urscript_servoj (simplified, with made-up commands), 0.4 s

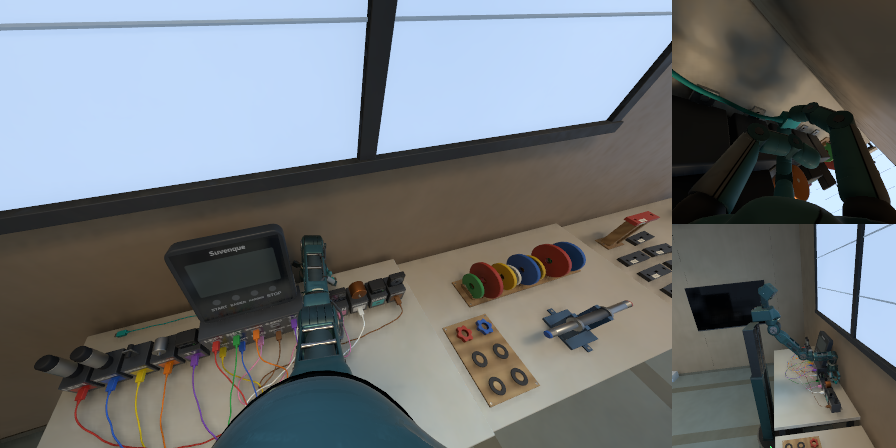R joints 0 35 56 10 -98 71, 572 -49 60, 12 -46 -88, 33 -82 47, 25, tips 0 30 106, 14 8 150, -14 8 150. Torso joints 831. Base. Head -8 45. Camera 110 -12 848, 70 -10 -71, -14 -99 0
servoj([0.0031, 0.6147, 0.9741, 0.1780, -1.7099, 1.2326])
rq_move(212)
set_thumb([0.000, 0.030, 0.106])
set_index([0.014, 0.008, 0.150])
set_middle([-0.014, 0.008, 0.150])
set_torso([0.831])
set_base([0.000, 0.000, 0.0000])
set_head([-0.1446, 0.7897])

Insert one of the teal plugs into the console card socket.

servoj([0.0543, 0.5531, 1.3159, 0.1482, -1.9280, 1.1394])
rq_move(238)
set_thumb([0.000, 0.029, 0.106])
set_index([-0.006, -0.004, 0.136])
set_middle([0.005, -0.004, 0.136])
set_base([0.000, 0.000, 0.0001])
